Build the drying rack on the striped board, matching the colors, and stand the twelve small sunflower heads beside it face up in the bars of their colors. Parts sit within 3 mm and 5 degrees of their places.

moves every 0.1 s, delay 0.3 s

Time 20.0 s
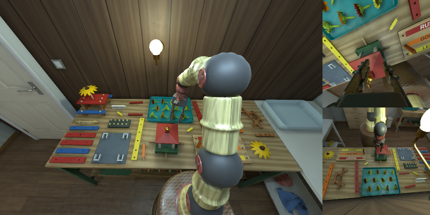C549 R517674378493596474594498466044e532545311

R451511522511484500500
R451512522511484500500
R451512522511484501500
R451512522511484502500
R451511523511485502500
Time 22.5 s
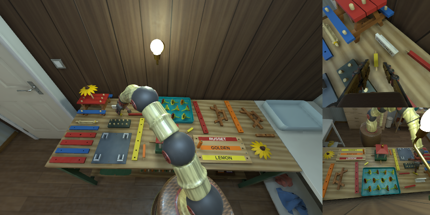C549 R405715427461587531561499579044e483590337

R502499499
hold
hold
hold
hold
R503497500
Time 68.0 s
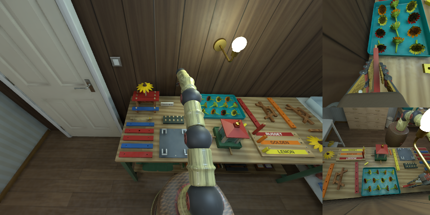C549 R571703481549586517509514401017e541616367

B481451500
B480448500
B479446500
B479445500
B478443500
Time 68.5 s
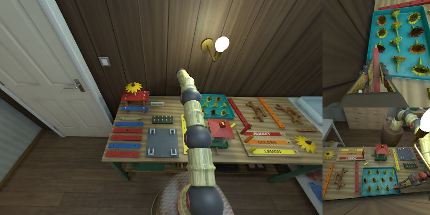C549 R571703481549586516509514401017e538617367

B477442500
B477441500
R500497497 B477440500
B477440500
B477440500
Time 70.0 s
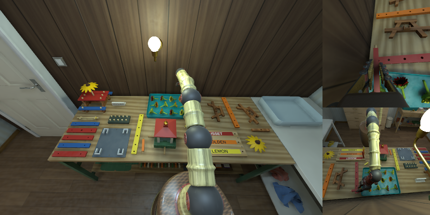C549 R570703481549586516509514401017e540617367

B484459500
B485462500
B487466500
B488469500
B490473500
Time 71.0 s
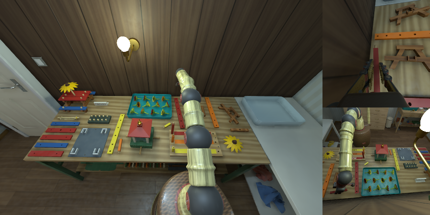C549 R570703481549586516509514401017e538617367

hold
hold
hold
hold
hold
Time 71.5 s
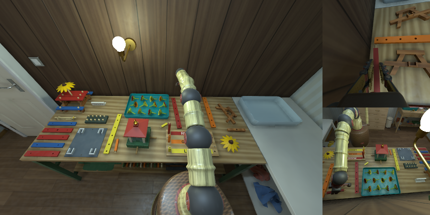C549 R570703481549586516509514401017e537617367

hold
hold
hold
R502495490500500503500
R504492482500500507500
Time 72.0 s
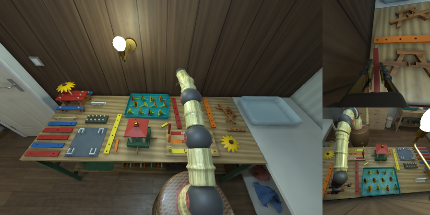C549 R570703481549586516509514401017e537617367

R508487471499501512500
R511484463498501515500
R513483459498501517500
R512483459498501518500
R511484459497501518500
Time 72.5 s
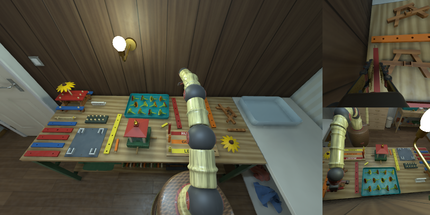C549 R573700473538591516507514401017e544599360

R511484459497501518500
R512484459497500518500
R512483459497500519500
R512484459497500519500
R512485459497500518500
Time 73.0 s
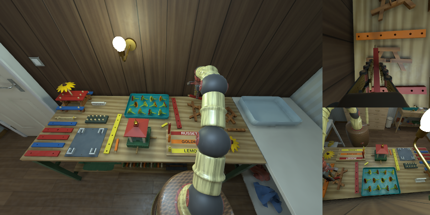C549 R579692452508599512501512401017e557579347

R512489459498500518500
R512494459498500518500
R512500459498499518500
R512505459498499518500
R512509459498499518500
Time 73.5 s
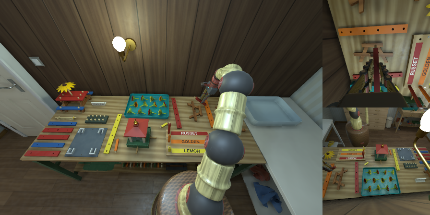C549 R586686431475596509498508400017e570571336

R512510459498499518500
R512510459498499518500
R512510459498499518500
R512510459498498518500
R512510459498498518500
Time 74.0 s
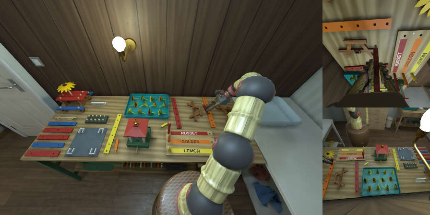C549 R594691408443582505497504400017e585575330

R512510461499499517500
R512512462499499516500
R509514468499499514500
R506515476499499510500
R504514486500499506500
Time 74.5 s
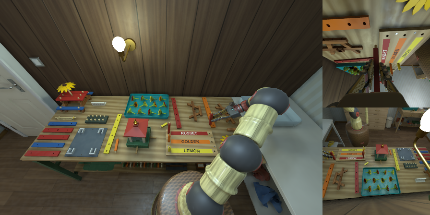C549 R600697389421562502498501400017e601587327

R501511492500499503500
R499507496
R499503498
hold
R500499498
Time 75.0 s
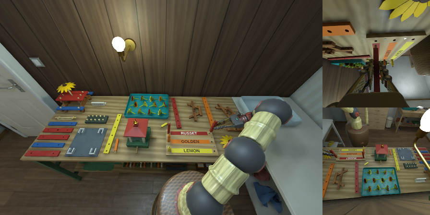C549 R602704380413550501499500400017e607597327

hold
hold
hold
hold
R499498500
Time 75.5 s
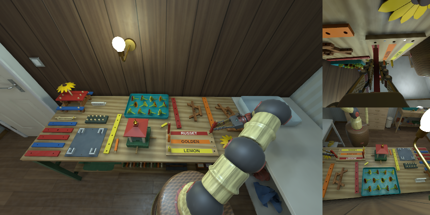C549 R602705380413550501499500400017e607597327

hold
hold
R499499499
hold
hold
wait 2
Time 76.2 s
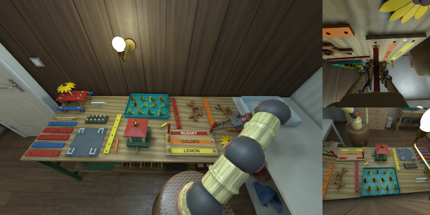C549 R602705380413550501499500400017e607597327

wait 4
R500500498
R500502498
R499502498501501501500
R499502498
R499502498
R500503499
R500503499
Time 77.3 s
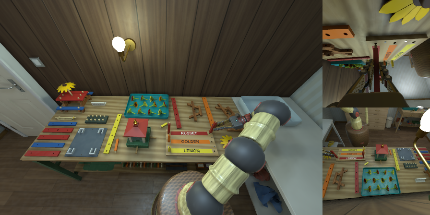C549 R602707380413549502498500400017e608598327

R499503499
R499503499
R499503499
R499503499
R499503498
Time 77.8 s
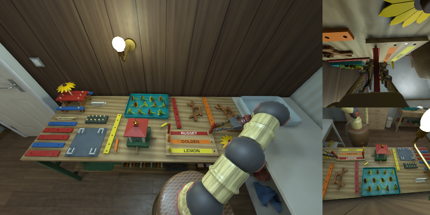C549 R602710380413549502498500400017e609600327

R499503498
R500502499
R500500499
hold
hold
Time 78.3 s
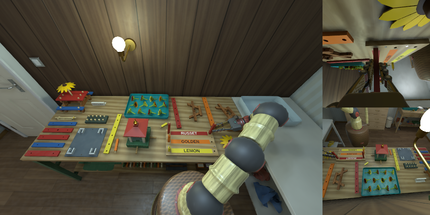C549 R602712380413549502498500400017e609602328

R499498499500500500500
hold
hold
hold
R499498499500500500515
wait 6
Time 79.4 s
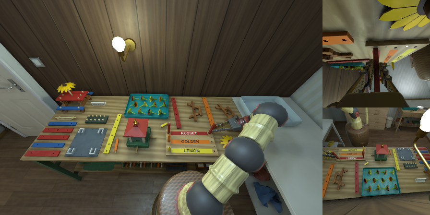C549 R602712380413549501498500400017e609602328

hold
R502497498
R509491498500500499500
R516481498500499498512
R522467498501498497500
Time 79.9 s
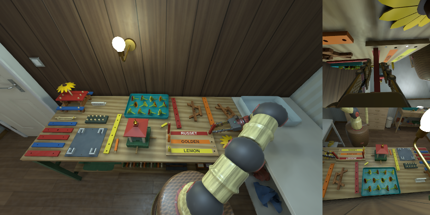C549 R602712380413549501498500400032e609602328

R520456497501496496500
R507449494500492492500
R490451490500488489500
R476457484501486487500
R467468477502486487500
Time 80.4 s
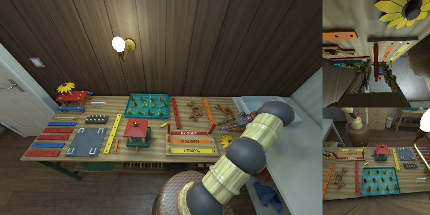C549 R611697379416554498503501400039e606591324

R460478472502486488500
R456487469503486488500
R454494468503486488500
R453499468503487489500
R452503468504488490500
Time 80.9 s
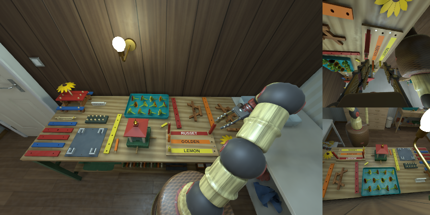C549 R597680369433572482527501404044e585564316

R453505468504489491500
R453507468504489492500
R453508468505489492500
R453508470505490492500
R453507471506490492500
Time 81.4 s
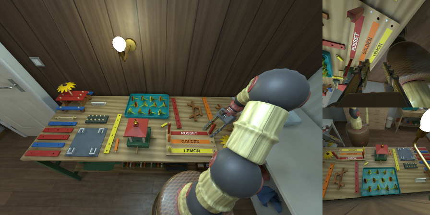C549 R572681353454585475547500412044e563549303

R452508473506490492500
R450508475506490493500
R449508478507489493500
R449507481507489493500
R448507483507490494500
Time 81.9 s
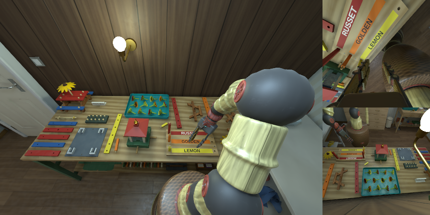C549 R547686338473594477564500423044e544541287

R447508486508490495500
R446509489508489495500
R445508493508489495500
R445507497508490496500
R445507499509490497500
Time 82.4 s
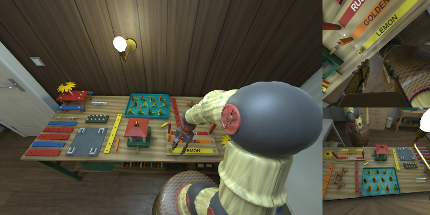C548 R519692329491599487578499438044e534539276

R445508502509489497500
R445507504509489497500
R445507507508490497500
R445507510509490498500
R445507511509490498500
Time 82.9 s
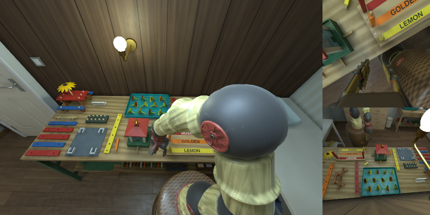C548 R490697328503600503589499455044e523542279

R445507511509490499500
R445507513509490499500
R446507513510490499500
R445507513510490499500
R446507513510490499500
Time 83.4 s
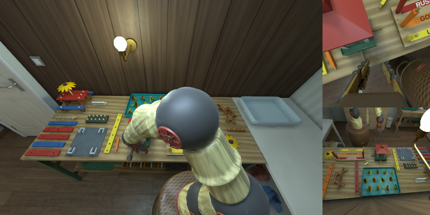C549 R460701332507598520596499473044e504549284

R445506513510490500500
R446506513510490500500
R447507513510490500500
R452509514510491501500
R464512514508493501500
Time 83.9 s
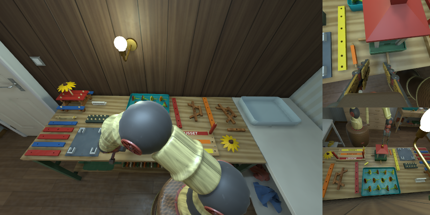C549 R431706338504593538600499491044e486560285

R477514514505495501500
R488512512503497501500
R496509509
R500506506
hold
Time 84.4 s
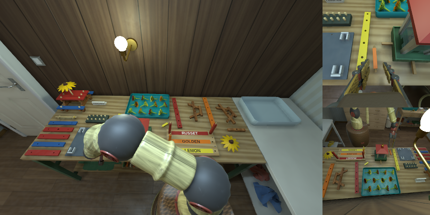C549 R412713345499587549600499504044e475571286

R501499501
hold
hold
hold
hold
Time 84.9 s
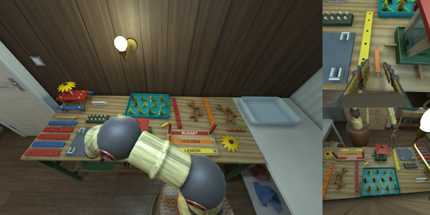C549 R411715347498587550600500505044e474573287

hold
R503498500
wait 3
R502506504500500500488
R502514509
R503520512500499500500
